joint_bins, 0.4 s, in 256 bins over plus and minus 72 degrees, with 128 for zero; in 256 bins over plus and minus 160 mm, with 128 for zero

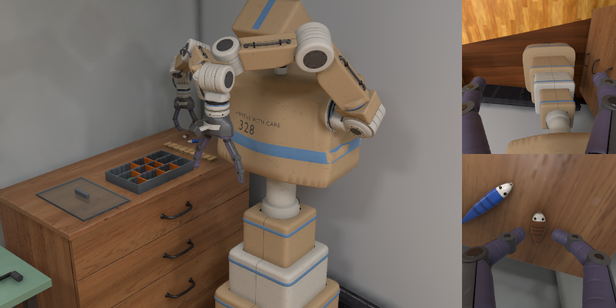R joints 73 132 -142 51 -36 47 100, -267 -696 44, 0 1 -100, 30 -95 -1, 31, tips 0 -24 146, 0 23 147. L joints 142 -5 -125 77 -63 58 -100, 401 81 294, 0 0 -100, 0 -100 0, 126, tips 0 75 146, 0 -74 147. Torso joints 463. Base. Camera 1351 921 856, -71 -59 -38, -64 77 0

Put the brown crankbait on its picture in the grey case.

137 126 121 125 130 125 127 63 128 128 128 128 128 128 128 128 128 128 128 128 128 255 128 128 128 128 128 128 128 128 128 128
